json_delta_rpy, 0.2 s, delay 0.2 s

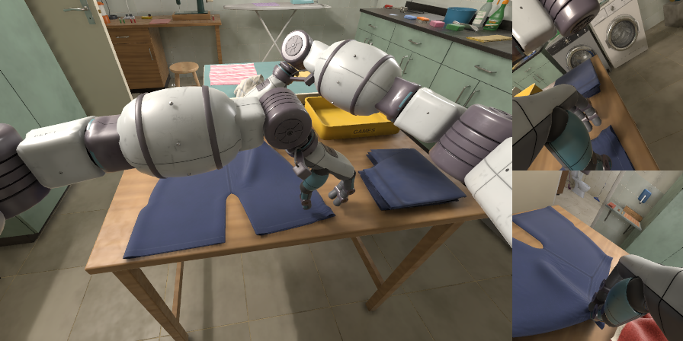R 875 -131 65, 0 0 -100, 1 100 0, 0, tips 20 51 154, 30 61 154, 7 65 155. L 592 -234 39, 0 2 -100, -8 100 2, 55, tips 22 -20 153, 30 -96 155, 6 -95 154. Base. Head -10 42. Camera 258 -14 463, 73 -13 -67, -17 -99 0

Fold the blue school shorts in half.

{"left": {"position": {"x": -0.1, "y": -0.3, "z": -2.5}, "grip": 0.47}}
